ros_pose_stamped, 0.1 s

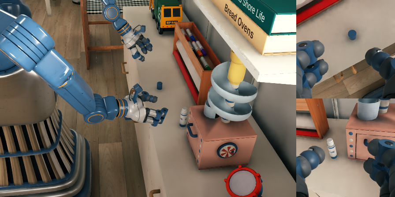R 535 -309 175, 93 26 -25, 23 -97 -12, 52, tips 0 -38 116, 15 36 117, -15 36 117. L 548 92 168, 61 -22 -76, -43 -90 -8, 50, tips 0 37 116, 15 -35 117, -15 -35 117. Camera 372 -1106 805, 13 80 -59, 99 -15 3
right_pose: {position: {x: 0.5354, y: -0.3088, z: 0.1750}, orientation: {x: -0.787, y: -0.056, z: -0.602, w: 0.119}}
right_gripper: {position: 0.0517}
right_thumb: {thumb_x: 0.0000, thumb_y: -0.0380, thumb_z: 0.1156}
right_index: {index_x: 0.0153, index_y: 0.0363, index_z: 0.1172}
right_middle: {middle_x: -0.0153, middle_y: 0.0363, middle_z: 0.1172}
left_pose: {position: {x: 0.5476, y: 0.0921, z: 0.1679}, orientation: {x: 0.912, y: -0.222, z: 0.343, w: 0.038}}
left_gripper: {position: 0.0495}
left_thumb: {thumb_x: 0.0000, thumb_y: 0.0367, thumb_z: 0.1155}
left_index: {index_x: 0.0152, index_y: -0.0354, index_z: 0.1171}
left_middle: {middle_x: -0.0152, middle_y: -0.0354, middle_z: 0.1171}

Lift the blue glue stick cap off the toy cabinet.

right_pose: {position: {x: 0.5557, y: -0.2788, z: 0.1365}, orientation: {x: -0.783, y: -0.031, z: -0.616, w: 0.074}}
right_gripper: {position: 0.0387}
right_thumb: {thumb_x: 0.0000, thumb_y: -0.0360, thumb_z: 0.1156}
right_index: {index_x: 0.0153, index_y: 0.0343, index_z: 0.1172}
right_middle: {middle_x: -0.0153, middle_y: 0.0343, middle_z: 0.1172}
left_pose: {position: {x: 0.5698, y: 0.0797, z: 0.1415}, orientation: {x: 0.941, y: -0.183, z: 0.285, w: 0.028}}
left_gripper: {position: 0.0365}
left_thumb: {thumb_x: 0.0000, thumb_y: 0.0347, thumb_z: 0.1155}
left_index: {index_x: 0.0152, index_y: -0.0334, index_z: 0.1172}
left_middle: {middle_x: -0.0152, middle_y: -0.0334, middle_z: 0.1172}
